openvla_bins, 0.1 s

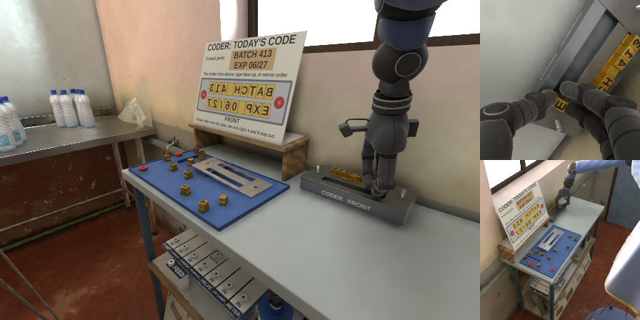R 305 54 535, 17 83 53, 25 -56 79, 6, tips 0 -16 176, 15 9 176, -15 16 178. Base. Camera 320, -2 -93 -36

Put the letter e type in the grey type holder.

128 128 128 128 128 128 0 128 128 128 128 128 128 128 128 128 128 128 128
